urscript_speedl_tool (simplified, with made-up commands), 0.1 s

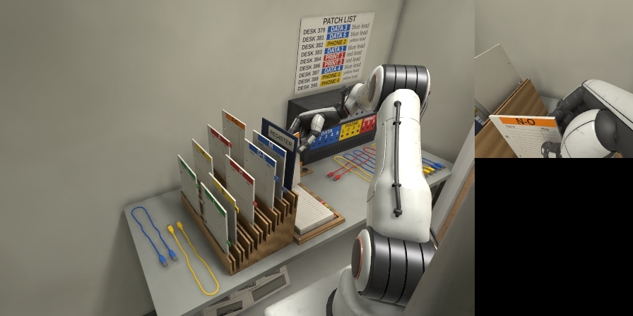R 208 508 888, -50 63 -59, -69 12 72, 10, tips 21 50 176, 34 81 177, 9 82 177, -14 59 82, -32 58 74. Base. Camera 705, -1 53 85, 100 1 0

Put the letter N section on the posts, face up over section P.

speedl(in_tool([-0.086, -0.003, 0.044, 0.10, 1.13, -0.02]), a=5)
rq_move(236)
set_thumb([0.000, 0.000, 0.000])
set_index([0.000, 0.000, 0.000])
set_middle([0.000, 0.000, 0.000])
set_ring([0.000, 0.000, 0.000])
set_little([0.000, 0.000, 0.000])
set_base([0.000, 0.000, 0.00])
